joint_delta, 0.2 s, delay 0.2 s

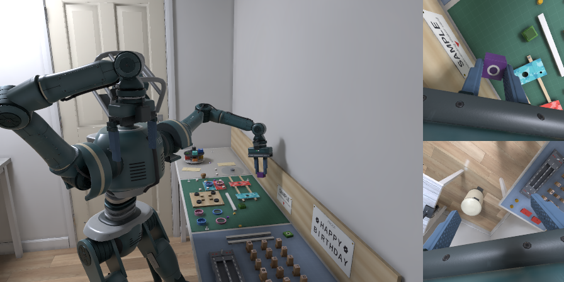R joints -9 140 45 95 -36 106 -142, 332 -252 1313, 0 0 -100, 0 100 0, 110. L joints 48 109 -60 98 112 -70 79, 320 555 984, 17 -16 -97, -99 -2 -17, 31. Torso joints 407. Base. Camera 906 -778 1551, -53 80 -27, 84 55 0

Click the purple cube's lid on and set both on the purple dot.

R501500500501500500501500 L500501499500501501499469 B481533547
